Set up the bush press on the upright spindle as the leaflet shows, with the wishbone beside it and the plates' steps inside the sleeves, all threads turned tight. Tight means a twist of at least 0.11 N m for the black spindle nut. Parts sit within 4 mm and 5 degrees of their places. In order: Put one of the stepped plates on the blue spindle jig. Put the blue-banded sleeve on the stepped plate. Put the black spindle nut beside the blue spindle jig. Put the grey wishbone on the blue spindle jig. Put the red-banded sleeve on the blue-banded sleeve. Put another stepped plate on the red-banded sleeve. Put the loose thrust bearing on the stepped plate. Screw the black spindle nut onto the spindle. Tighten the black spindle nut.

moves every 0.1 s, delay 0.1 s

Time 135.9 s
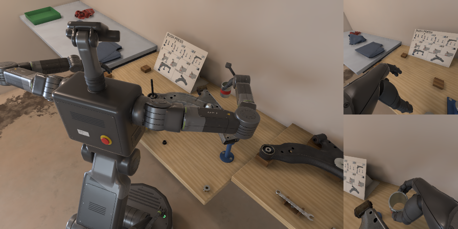C543 R572705530456579542569500573051t514512624i524577625m506577625r490542556l478541551e566665414 L403710559557582499497500400088t515505625i524402626m507402625r490460566l479461559e309659492

R451463504500491501500
R449468503500491501500
R447471502500491501500
R445474501500491500500
R444476500500490500500e499495515
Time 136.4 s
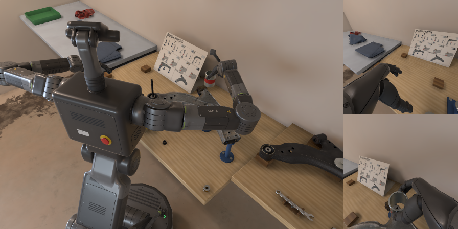C543 R547689532450579535558500582050t515512624i524577625m506577625r490543556l478541551e567662418 L403710559557582499497500400088t515505625i524402626m507402625r490460566l479461559e309659492

R444479499500490500500e499495516
R443481499500490500500e498496519
R443483499500490501500e497498522
R442484499500489501500e496497525
R442486498500489500500
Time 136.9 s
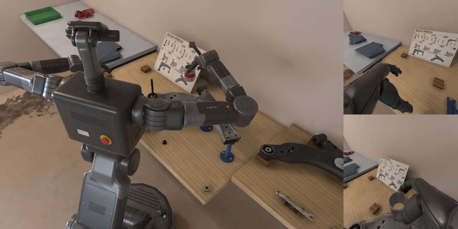C543 R518680532445579527543500590050t515512624i524577625m506577625r490543556l478541551e566661427 L403710559557582499498500400088t515505625i524402626m507402625r490460566l479461559e309659492

R441487497500489500500
R442487498500488500500
R442489498500488501500
R444492498500488501500
R447496498500489500500
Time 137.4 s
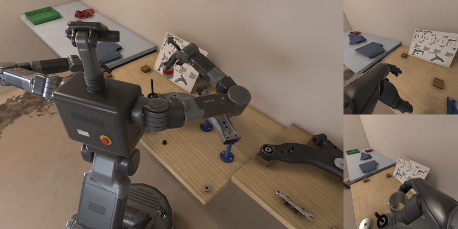C543 R489675531441579515525500597050t515512624i524577625m506577625r490543556l478541551e561660444 L403710559557582499498500400088t515505625i524402626m507402625r490460566l479461559e309659492

R456502498500491500500
R467509498500493500500
R483520498500495501500
R494531498
R501541498
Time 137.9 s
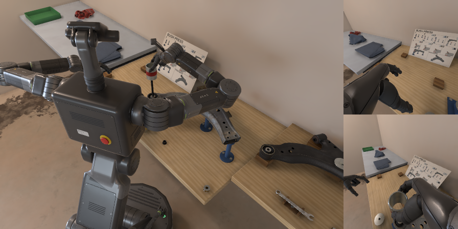C543 R472680531439579507512501599050t515512624i524577625m506577625r490543556l478541551e556665452 L402710559557582499498500400088t515505625i524402626m507402625r490460566l479461559e309659492

R502544498501500500500
R501544499
R501539499
R501531499
R501521499
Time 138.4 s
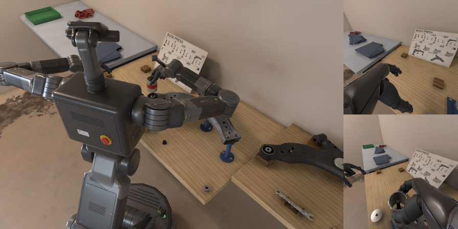C543 R472702531439579507512500599050t515512624i524577625m506577625r490543556l478541551e556675448 L402710559557582499497500400088t515505625i524402626m507402625r490460566l479461559e309659492

R501510499t502533493i498483497
hold
hold
hold
hold
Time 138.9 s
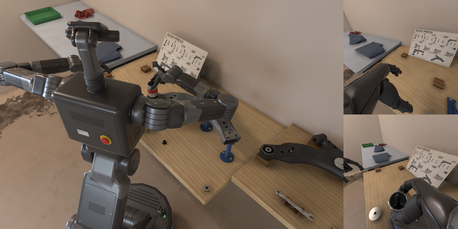C543 R472706531439579507512500599050t514512624i523577625m506577625r490543556l478541551e555677448 L402710559557582499497500400088t515505625i524402626m507402625r490460566l479461559e309659492

hold
R502498498
hold
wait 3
R500498498
R499499498
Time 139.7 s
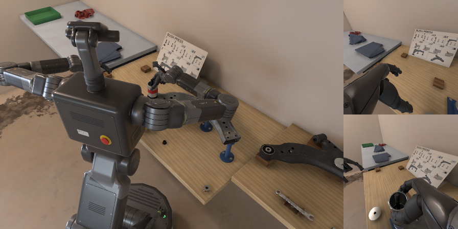C543 R472706531439579507512500599050t514512624i523577625m506577625r490543556l478541551e556677447 L402710559557582499497500400088t515505625i524402626m507402625r490460566l479461559e309659492

R499501498
R500503499e500499500
R501504499e500499500
R501504499e500500499
R501504499
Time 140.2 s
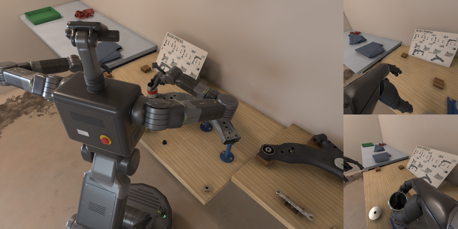C543 R472708531439579507512500599050t514512624i523577625m506577625r490543556l478541551e555677447 L402710559557582499497500400088t515505625i524402626m507402625r490460566l479461559e309659492

R501504499
hold
hold
hold
R501500499t502517498i499491499m500491498
R501500499500499500500t500501500i500499500m500499500
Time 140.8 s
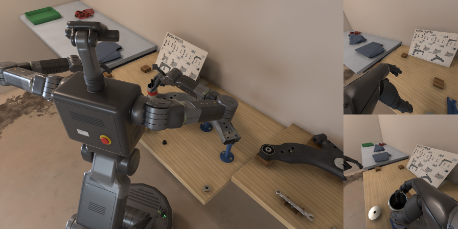C543 R472709531439579507512500599051t515511624i524577626m506577625r490543556l478541551e555678447 L402710559557582499498500400088t515505625i524402626m507402625r490460566l479461559e309659492

R501500499500498500500t500499500i500501500m500501500
R501500499499498500500t500499500i500502500m500502500
R501500499499498500500t500499500i500502500m500502500
R501498499500498500500t499498500i500502500m500502500
R506492498t500494500i500508500m500508500r500499504l500499503
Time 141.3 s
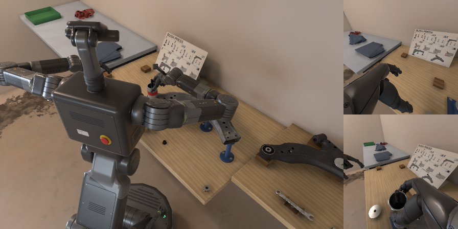C543 R472709531439579505509500600057t515509625i524580626m506580625r490543556l478541551e555677447 L402710559557582499497500400088t515505625i524402626m507402625r490460566l479461559e309659492

R512484498t500491500i500512500m500512500
R517478497t500493500r500498507l501498506
R518476497t500497500
R515480497r500500503l500500503
R512485498r500500502l500500502
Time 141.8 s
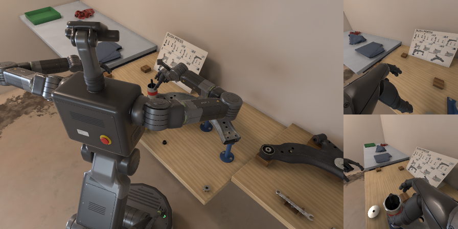C543 R478700530439579505508500600077t515501625i524592626m506592625r490541563l478539557e559671444 L402710559557582499497500400088t515505625i524402626m507402625r490460566l479461559e309659492

Rr500500502
hold
Rr500500502l501500501
hold
R501499499
Li500499500m500501500
Lt501501500i498497500m499514498
Lt501504499i495495499m498540483
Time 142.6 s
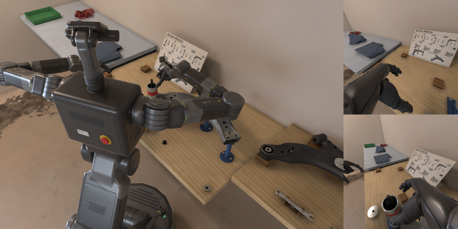C543 R480699529439579505508500600076t515501625i524592626m506592625r490541566l479539559e559670443 L402710559557582499497500400088t515505625i524401625m506403625r490460566l479461559e309659492

Lt500506499i493494499m499547464
Lt500506499i494496499m501536454
hold
hold
Lm500501495
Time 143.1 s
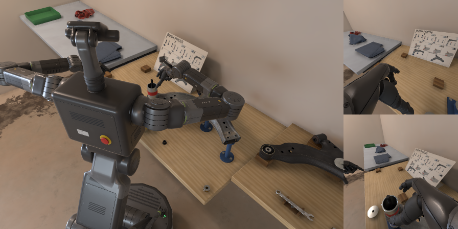C543 R480699529439579505508500600076t515501625i524592626m506592625r490541566l479539559e559670443 L402710559557582499498500400072t515512623i516395624m506456577r490460566l479461559e309659492

hold
hold
R502499499 L501500499t500497501i500502501
R510499498500503500500 L504508494497502500500t500494502i500506502
R522498496500506500500 L508518489494504500500t500487503i500514503m500500499r500500499l500500499
R535497493500509500500 L513530482492506501500t500496500i500501500m501500500r499500500l501500500
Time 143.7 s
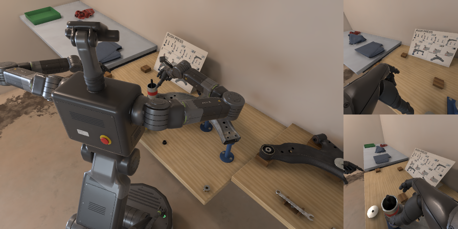C543 R482699529439579506511500599076t515501625i524592626m506592625r490541566l479539559e561670440 L403712558557582496496497400066t515508624i516399625m506457574r490460566l479461559e310660492

R545496491500512500500 L516538477491508501500t500498499i500501499r499500500
R552496489500514500500 L518544473494508501500t500492501i500508501m500500499r500500499l500500499
R554496489500514500500 L518546472497506500500t499500500i500501500m499500500r501500500l500500501
R555496489500514500500 L520548471501505500500
R554496490500514500500 L520546474504504500500m500500501r500500501l500500501e510528505
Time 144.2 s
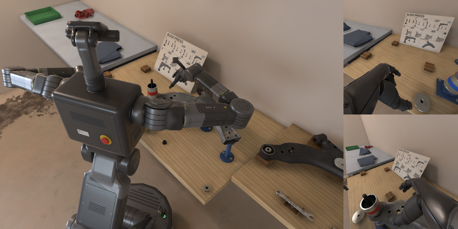C543 R506697525442579519531500595076t515501625i524592626m506592625r490541566l479539559e566666422 L411733545555581481485488402054t515500625i515406626m506457573r490460565l479461559e314670496

R554496490500515499500 L520541478507502500500t500502499e511530503
R555496490499515499500 L518534483508501500500e511532499
R554496490499515499500 L515525488507501500500
R552497490500514500500 L510518493506500500500
R546497491500512500500 L505509497
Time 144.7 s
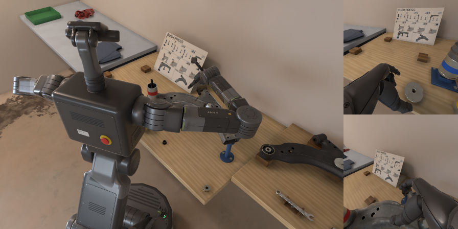C543 R533696520449580532554500584076t515501625i524592626m506592625r490541566l479539559e567661407 L420751536555583488481498402059t515503624i515403625m506456574r490460566l478461560e318684496

R538497493500510500500
R528497496500508499500
R519498497500506499500
R510499499
hold
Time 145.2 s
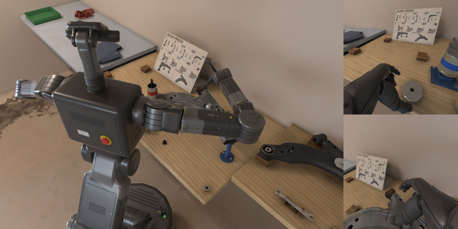C543 R548695518455580539565500576076t515501625i524592626m506592625r490541566l479539559e566659402 L420752536555583490482500402059t515503624i515403625m506456574r490460566l478461560e319685495

hold
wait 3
R499500500
R498500501
hold
hold
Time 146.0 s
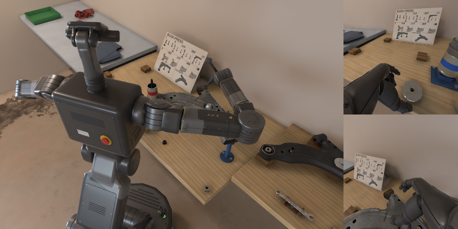C543 R549695518455580540566500575076t515501625i524592626m506592625r490541566l479539559e566659402 L420752536555583490481500402059t515503624i515403625m506456574r490460566l478461560e319685495

hold
L506509499
L512518498
L517525497
L517526497
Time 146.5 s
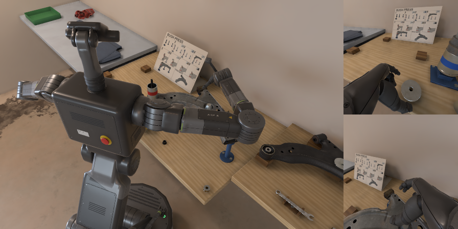C543 R548695518455580540566500575076t515501625i524592626m506592625r490541566l479539559e566659402 L423756536555583490481500402059t515503624i515403625m506456574r490460566l478461560e321688495

L515523497
L511517498
L506509499
hold
hold
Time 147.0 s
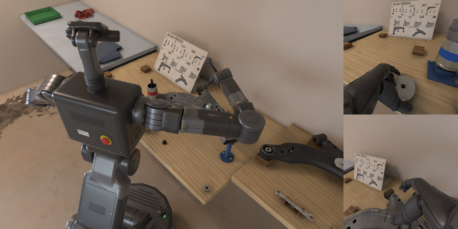C543 R548695518455580540566500575076t515501625i524592626m506592625r490541566l479539559e566659402 L429766534555583490481500402059t515503624i515403625m506456574r490460566l478461560e327698495

hold
hold
hold
L499499501
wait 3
Lt500494500i499505500
hold
Lt500494500i500504500
Lt500494500i500504500
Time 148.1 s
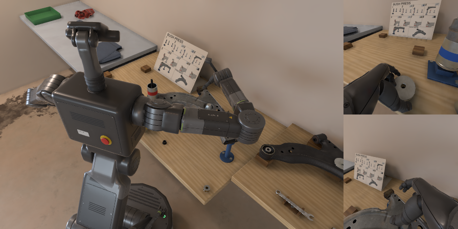C543 R548695518455580540566500575076t515501625i524592626m506592625r490541566l479539559e566659402 L429765535555583490481500402052t515499624i515407626m506456574r490460566l478461560e327698495

Lt500494500i500504500
Lt500499500i500504500
Li500504500
Lt500499500i500499500
Lt501486500i501511500m500500499r500500499l501500499
Lt502473498i502523498m500500497r500500497l501500497
Lt502465495i503532495
Lm500500497r500500497l501500497
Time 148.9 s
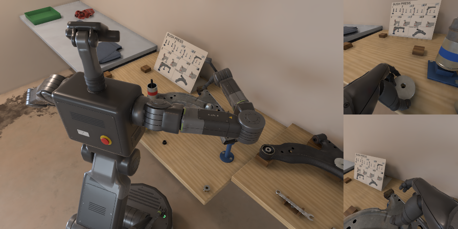C543 R548695518455580540566500575076t515501625i524592626m506592625r490541566l479539559e566659402 L429766534555583490481500402043t515493624i515414625m506456572r490460563l479461557e327698495

Lt502465494i502533494m500500497r500500497l501499497
Lm500500497
Lm500500497r500500497l500500498
Lm500500497r500500497l500500498
hold
L499498500i504533495m500500497r500499498l500499498
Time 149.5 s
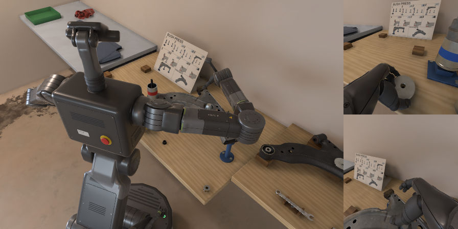C543 R548695518455580540566500575076t515501625i524592626m506592625r490541566l479539559e566659402 L429765534555583490481500402043t515493624i514414625m506456567r490460559l479461554e327698495

L499489500
L500478500500501500500
L504464502500503500500m500499498r499499499l500499499e494479513
L508454502500505500500e495475517
L511446504500506500500e498473519
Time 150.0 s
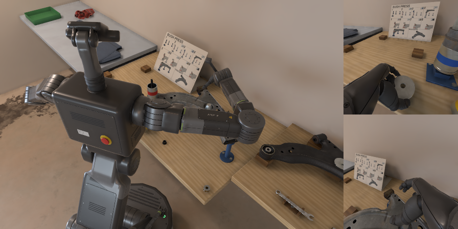C543 R548695518455580540566500575076t515501625i524592626m506592625r490541566l479539559e566660402 L430756535554583489479500402043t514493624i515413625m506456563r490459557l478459552e325692499

L514444504500506499500r500499499l500499499e499475518
L515442505500506499500
L515443505500506500500
L515442505500507500500
L516442504500507500500
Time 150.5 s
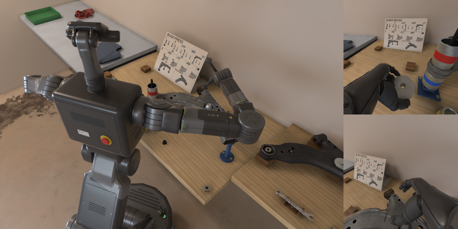C543 R548695518455580540566500575076t515501625i524592626m506592625r490541566l479539559e566660402 L437729537553583483470500405043t514493624i515413625m506455563r490458556l478458551e326681507

L518442503500506500500
L519444503500506500500e515482521
L521445502500506500500e519482522
L524446500500506500500e523484523
L529448497500505499500e530486525
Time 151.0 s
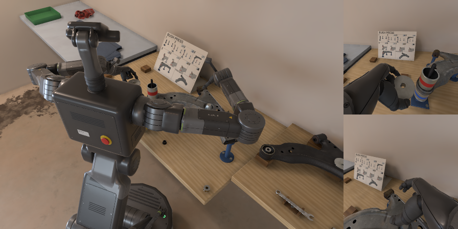C543 R548695518455580540566500575076t515501625i524592626m506592625r490541566l479539559e566659402 L446702538551583478460500409043t514493624i515413625m506455563r490458556l478458551e335672518

L533454494500505499500t505466494r500499500
L538463489500505500500
L539474486500505500500
L535489486500504499500
L527501489500503499500
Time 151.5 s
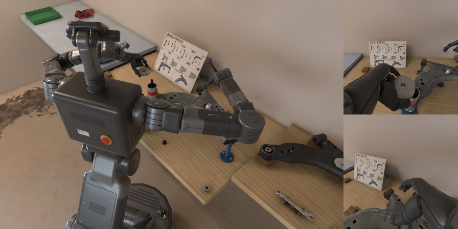C543 R549695518455580540566500575076t515501625i524592626m506592625r490541566l479539559e566659402 L464685533549583473452500412043t515493624i515413625m506455563r490457556l478458551e354669529

L515510493
L506512497500501500500
L500508500
hold
hold
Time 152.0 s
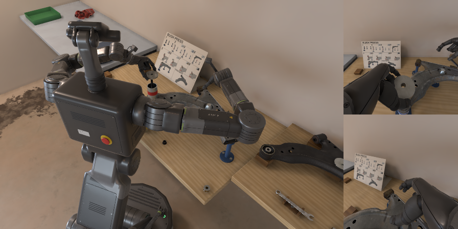C543 R549695518455580540566500575076t515501625i524592626m506592625r490541566l479539559e566659402 L470689531548583472450500414043t515493624i515413625m506455563r490457556l478458551e358672529

hold
hold
L498498499
L497498498
L497497498
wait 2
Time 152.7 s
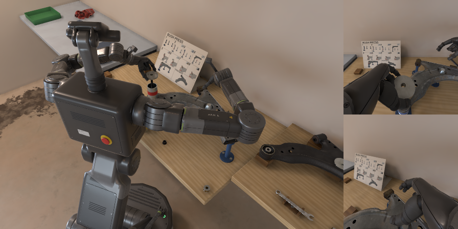C543 R549695518455580540566500575076t515501625i524592626m506592625r490541566l479539559e566659402 L470689531548583472450500414043t515493624i515413625m506455563r490457556l478458551e358672529

Lt502466494
hold
L498499500500500499500
L497500500499500498500
L497501499
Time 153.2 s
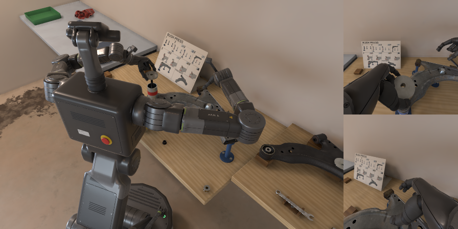C543 R549695518455580540566500575076t515501625i524592626m506592625r490541566l479539559e566659402 L470690531549583471450500414043t514493624i515413625m506455563r490457556l478458551e358672529

L498501499499500499500
L498503499
L498504500
L498504500e498500499
L498504500e498500499
